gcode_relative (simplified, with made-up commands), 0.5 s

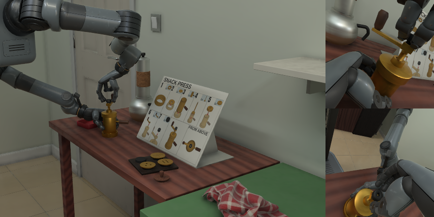R 481 -85 166, 1 0 -100, -43 90 0, 33, tips 17 22 123, 26 71 125, 6 71 125, -13 40 66. L 484 -82 42, -14 -87 -47, -99 16 0, 49, tips 17 -13 123, 26 -79 125, 6 -80 125, -14 -43 57. Base. Camera -668 -1480 616, 70 66 -27, 68 -73 0

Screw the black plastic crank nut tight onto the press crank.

T1 G91 G1 X-0.3 Y-0.7 Z0.7 A0.2 B0.4 C55.3 S33.2
T2 G91 G1 X0.0 Y0.0 Z0.0 A0.0 B0.0 C0.0 S34.6
